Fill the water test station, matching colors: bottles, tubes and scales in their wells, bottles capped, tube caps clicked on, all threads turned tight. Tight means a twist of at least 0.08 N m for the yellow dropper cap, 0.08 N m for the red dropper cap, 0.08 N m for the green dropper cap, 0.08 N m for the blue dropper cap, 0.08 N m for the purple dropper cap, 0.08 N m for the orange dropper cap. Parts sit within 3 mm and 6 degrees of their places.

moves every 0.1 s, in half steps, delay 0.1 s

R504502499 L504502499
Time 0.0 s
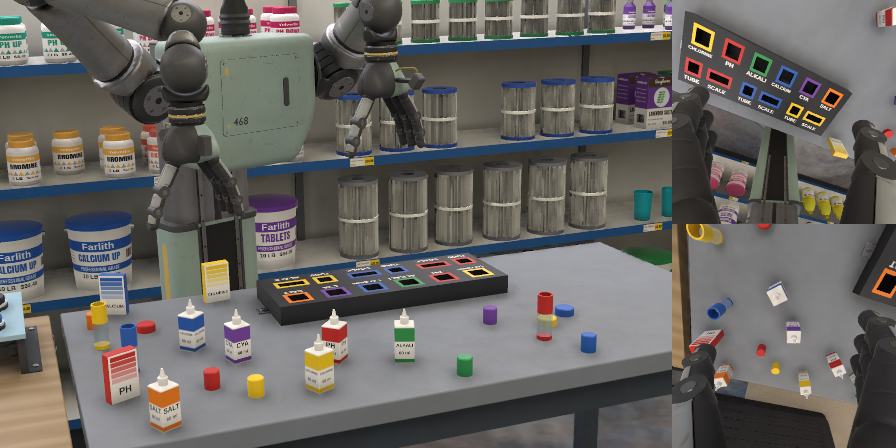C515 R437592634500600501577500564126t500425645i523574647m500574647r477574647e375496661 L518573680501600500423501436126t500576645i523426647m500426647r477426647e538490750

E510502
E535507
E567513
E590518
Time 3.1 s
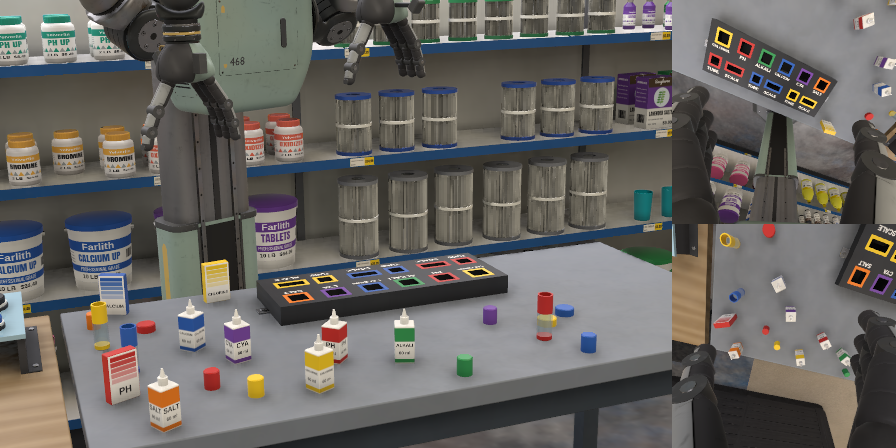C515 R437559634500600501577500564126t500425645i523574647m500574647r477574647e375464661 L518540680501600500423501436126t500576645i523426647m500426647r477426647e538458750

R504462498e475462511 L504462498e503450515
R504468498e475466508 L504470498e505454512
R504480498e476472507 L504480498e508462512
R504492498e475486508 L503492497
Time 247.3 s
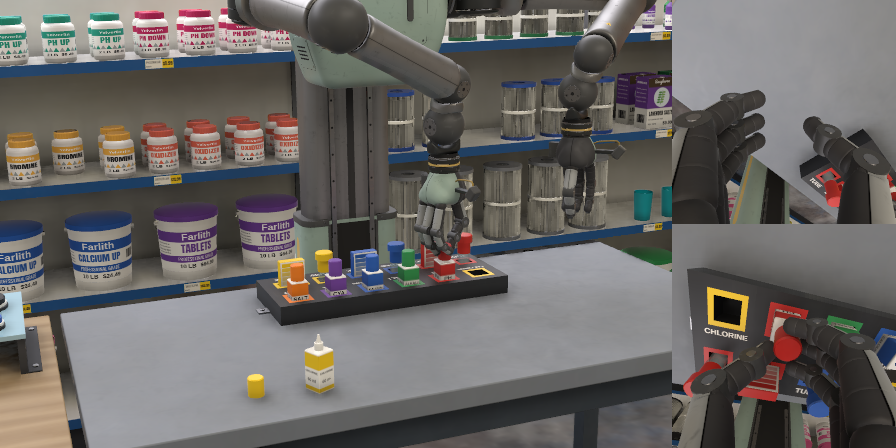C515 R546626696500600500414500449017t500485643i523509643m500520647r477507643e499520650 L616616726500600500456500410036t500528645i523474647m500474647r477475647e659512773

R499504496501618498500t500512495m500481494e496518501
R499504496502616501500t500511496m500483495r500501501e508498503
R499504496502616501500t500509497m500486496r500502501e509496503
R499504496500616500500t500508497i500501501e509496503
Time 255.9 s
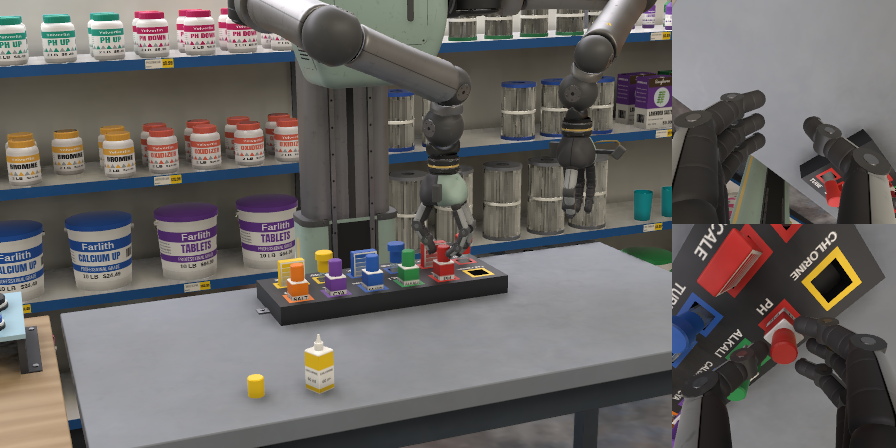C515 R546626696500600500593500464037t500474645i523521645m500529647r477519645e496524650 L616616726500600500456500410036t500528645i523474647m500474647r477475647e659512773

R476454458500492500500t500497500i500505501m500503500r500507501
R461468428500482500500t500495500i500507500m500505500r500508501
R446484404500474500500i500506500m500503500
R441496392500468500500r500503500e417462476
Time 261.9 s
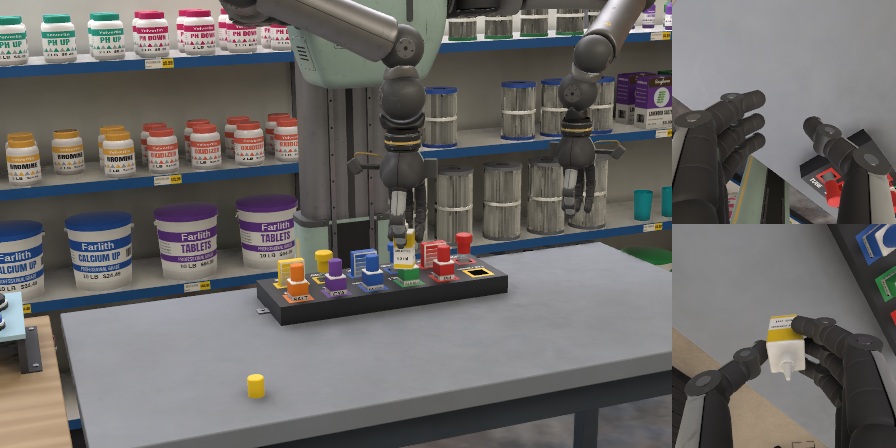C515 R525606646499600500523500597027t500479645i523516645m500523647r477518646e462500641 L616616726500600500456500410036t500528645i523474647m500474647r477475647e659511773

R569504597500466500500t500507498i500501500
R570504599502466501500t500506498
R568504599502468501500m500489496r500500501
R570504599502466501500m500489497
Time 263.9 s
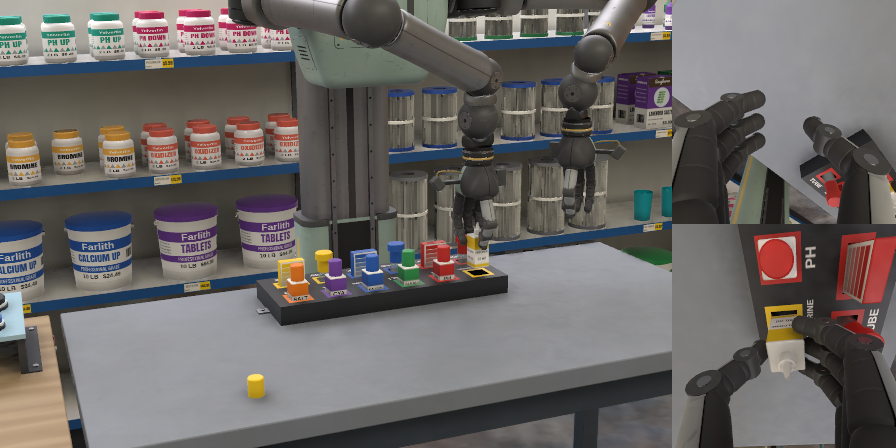C515 R563625701500600500468500595028t500478645i523517646m500524647r477518646e513519659 L616616726500600500456500410036t500528645i523474647m500474647r477475647e659511772

R503514499t500504499i500499500m500490497
R501512498
R499512497
R499514497e503516505
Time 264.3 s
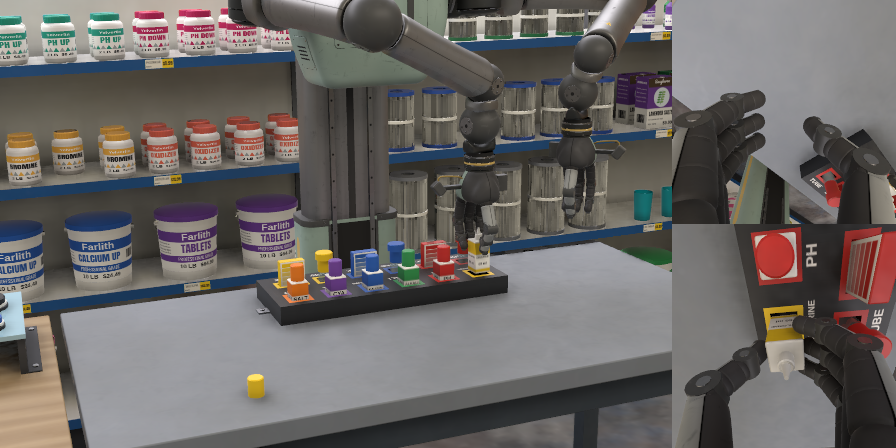C515 R564628701500600500469500595027t500478645i523516646m500523647r477518646e513520659 L616616726500600500456500410036t500528645i523474647m500474647r477475647e659511772

R499516496e501522504
R501520496e499522504
R501524498e500524506
R499526497e504518508
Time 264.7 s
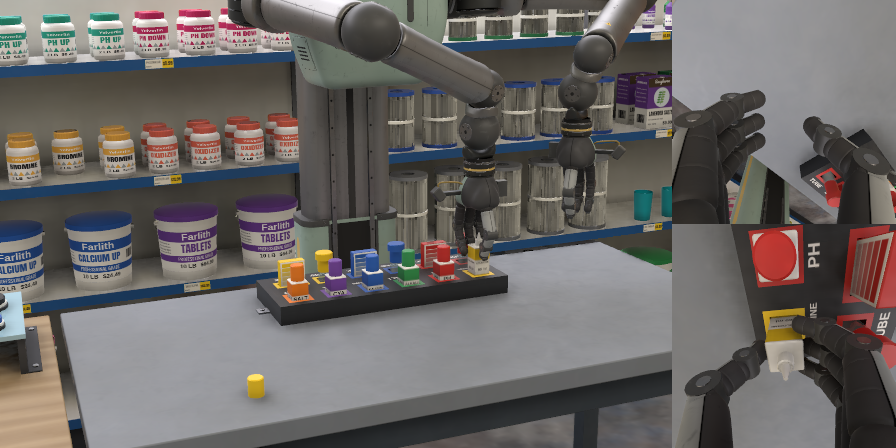C515 R564630701500600500468500595027t500478645i523516646m500523647r477518646e512524659 L616616726500600500456500410036t500528645i523474647m500474647r477475647e659511772

R499524496i500501500
R499518497
R499512497
hold
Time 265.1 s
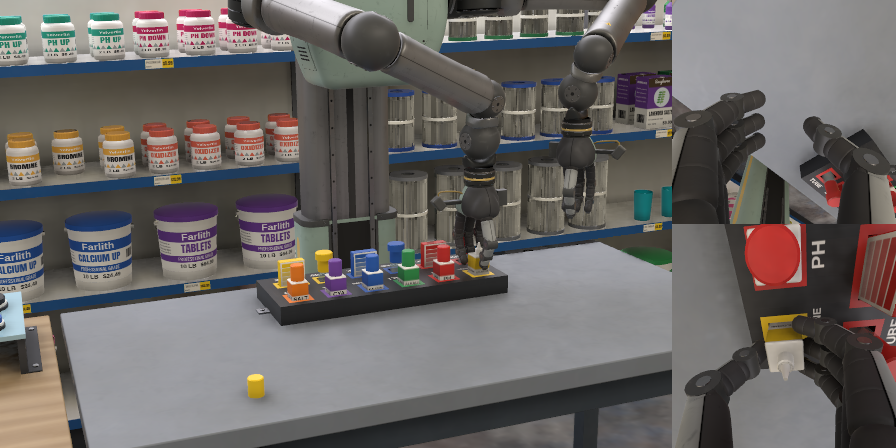C515 R564635701500600500469500595027t500478645i523516646m500523647r477518646e512528660 L616616726500600500456500410036t500528645i523474647m500474647r477475647e659511772

hold
R501504498i500499500m500492498
R501506498t500502499i500499500m500497499
Rt500499500i500501500m500501500r500501500
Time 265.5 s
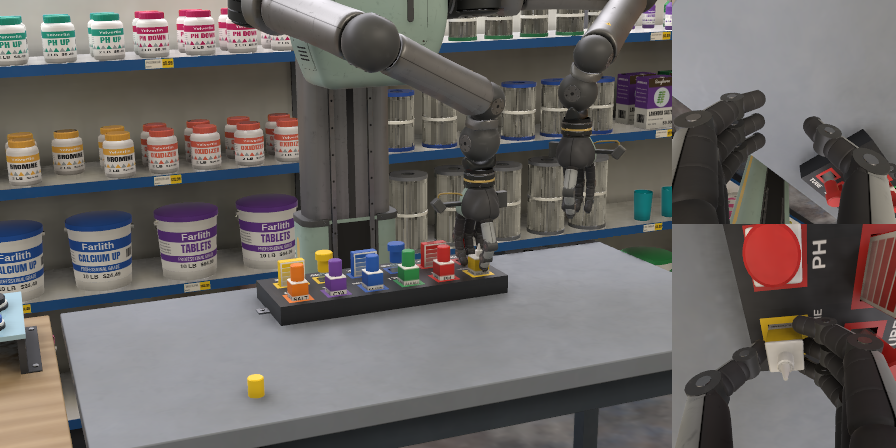C515 R564636701500600500469500595028t500478645i523516646m500523647r477518646e513528661 L616616726500600500456500410036t500528645i523474647m500474647r477475647e659511772

hold
Rt500499500i500502500m500501500
Rt500499500i500502500r500502500
Rt500497500i500504500m500502500r500504500
R499500497t500494500i500510501m500506500r500510500
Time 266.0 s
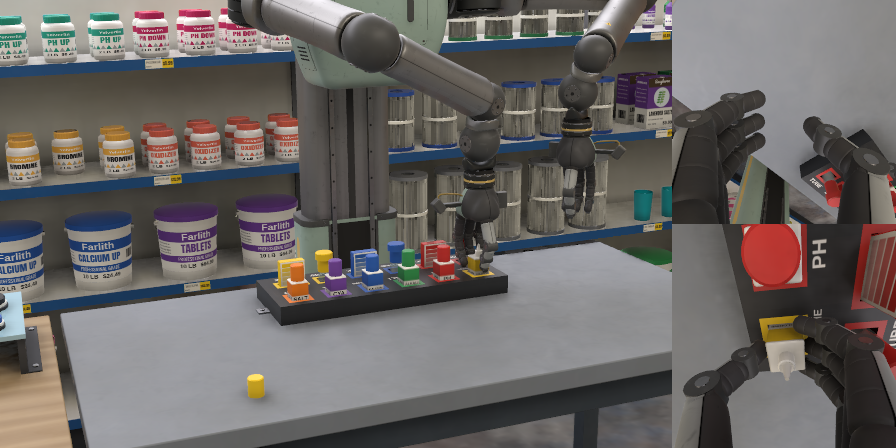C515 R564636701500600500469500595031t500476645i523517646m500525647r477519646e513528661 L616616726500600500456500410036t500528645i523474647m500474647r477475647e659511772

R499490497t500493500i500513501m500508499r500513500
R499476497i500512501m500505499
R496452494i500505500m500501499r500504500
R490434486t500501500i500498500m500497500r500498500
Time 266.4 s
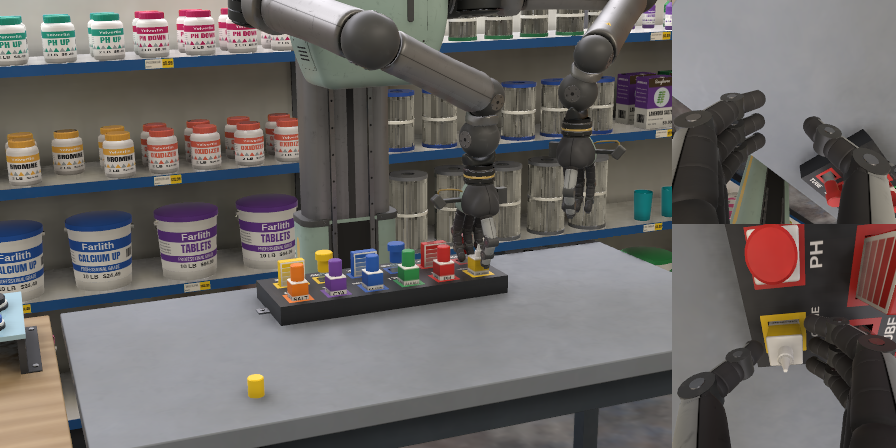C515 R564633701500600500469500595043t500471645i523528646m500532647r477530646e512527660 L616616726500600500456500410036t500528645i523474647m500474647r477475647e659511772

R469432460m500495500r500496500
R444440435502498501500r500496500
R426466412502494501500t500507499i500498500
R419490403500492500500t500501500m500499500r500499500e410468455
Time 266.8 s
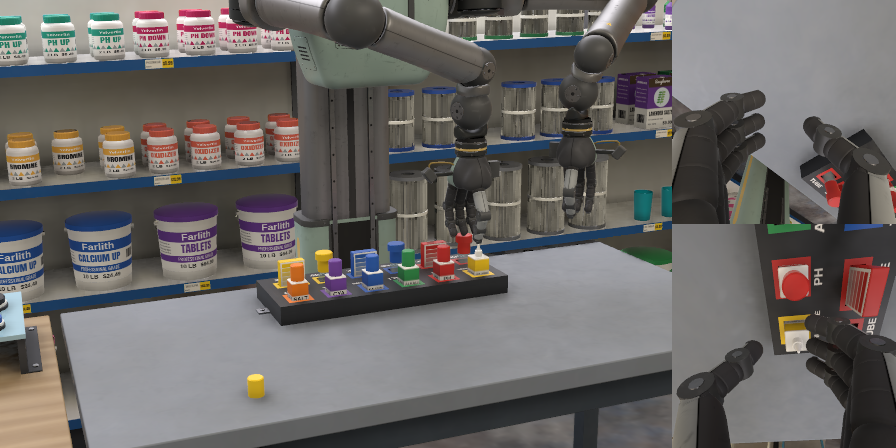C515 R555617691500600500467500595039t500471645i523527646m500527646r477527646e498515649 L616616726500600500456500410036t500528645i523474647m500474647r477475647e659511772

R415502402500492500500e403472461
R418504405500492500500t500498500e403476469
R417504400500492500500e396472476
R419502403500492500500
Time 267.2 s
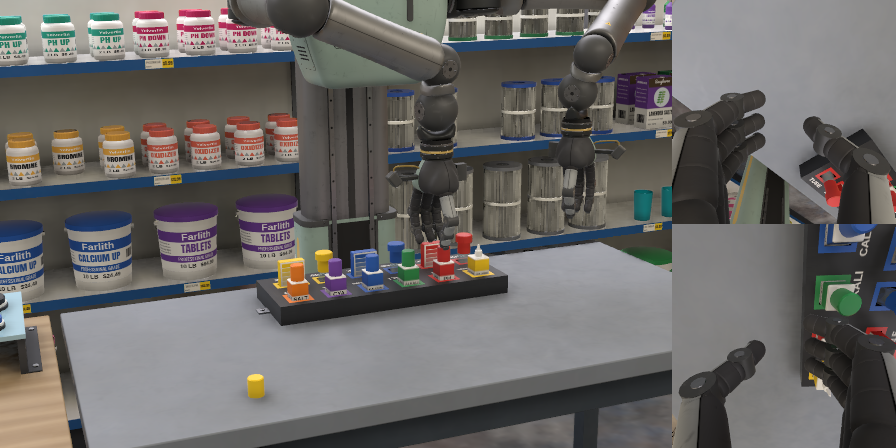C515 R538616672500600500462500593036t500473645i523526646m500527646r477527646e480511643 L616616726500600500456500410036t500528645i523474647m500474647r477475647e659511772

R415502402499492502500
R415504402499492502500
R417504402500492500500
R417504400500492500500
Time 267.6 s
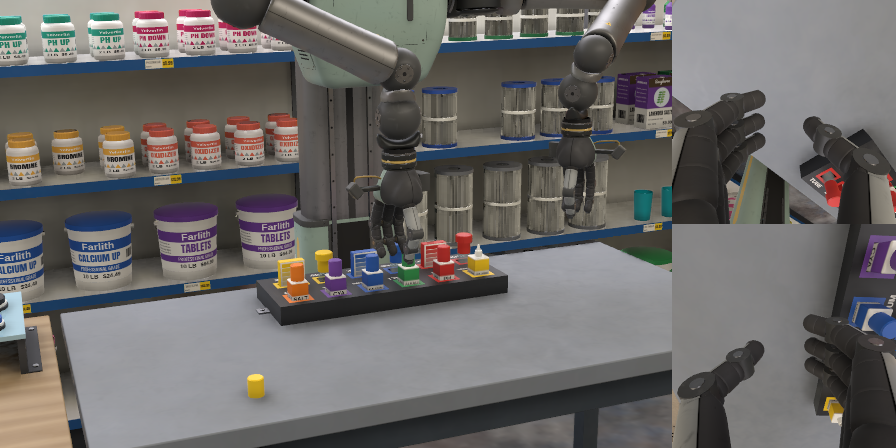C515 R518616649500600500456500590037t500472645i523526646m500527646r477527646e454507641 L616616726500600500456500410036t500528645i523474647m500474647r477475647e659511773

R417504402500492500500e420478511
R416504404498494499500e430480514
R416502400497492501500e432480515
R417504402499492502500e442484514
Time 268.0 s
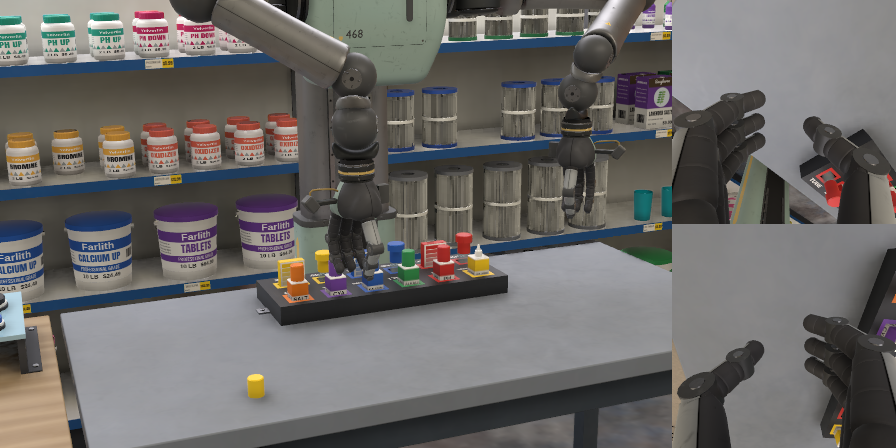C515 R501616630500600500452500587037t500472645i523526646m500527646r477527646e443504642 L616616726500600500456500410036t500528645i523474647m500474647r477475647e659511773

R417504400500492500500e453486514
R415506402500492500500e453498514
R415504402499492502500e456512513
R413508401499492502500e470510509
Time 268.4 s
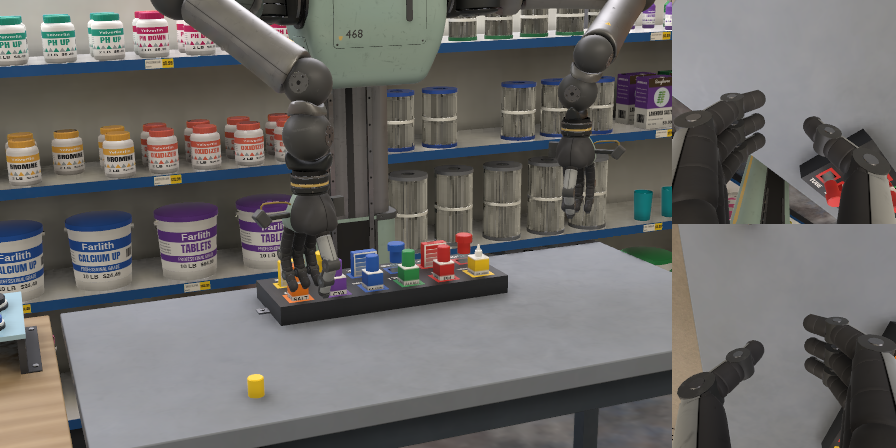C515 R483616610501600500446500584037t500472645i523526646m500527646r477527646e436504644 L616616726500600500456500410036t500528645i523474647m500474647r477475647e659511773

R424524407e486522504
R431544416498496499500e497534501 Le499502521
R454564442e503538499
R475572466
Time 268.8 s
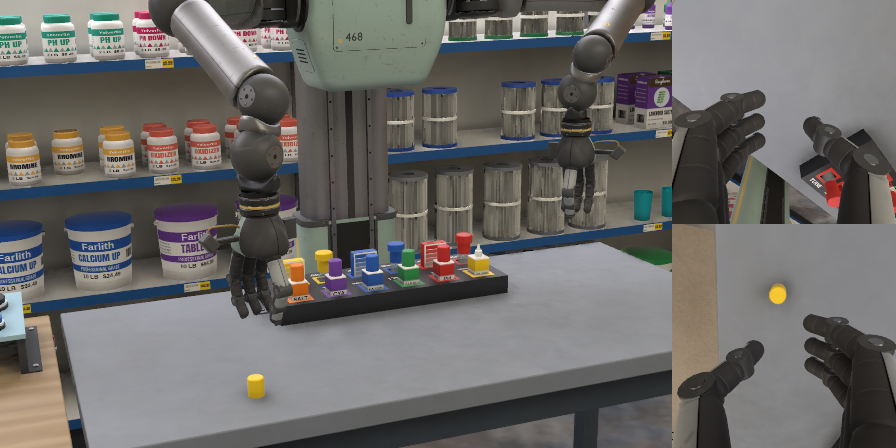C515 R466621590501600500442500581037t500472645i523526646m500527646r477527646e437512643 L616616726500600500456500410036t500528645i523474647m500474647r477475647e659512773

R492562487499502502500
R496542492
R498524493
hold
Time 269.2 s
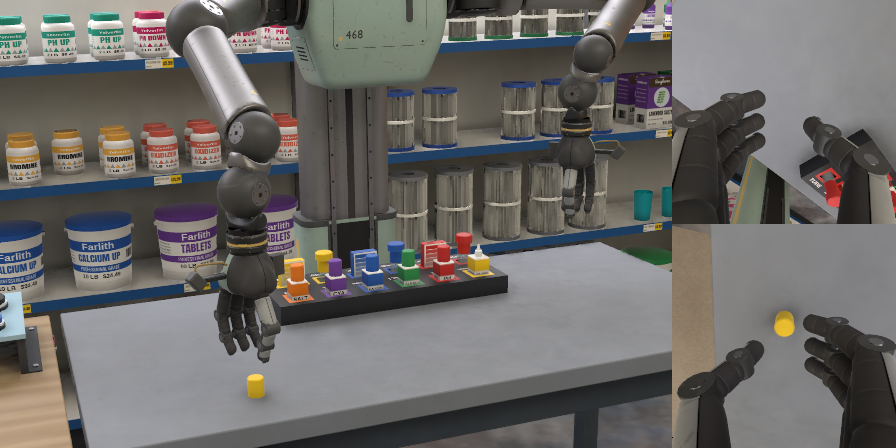C515 R462633587500600500442500582037t500472645i523526646m500527646r477527646e443521643 L616616726500600500456500410036t500528645i523474647m500474647r477475647e659511773

hold
hold
R502516494
R502528494
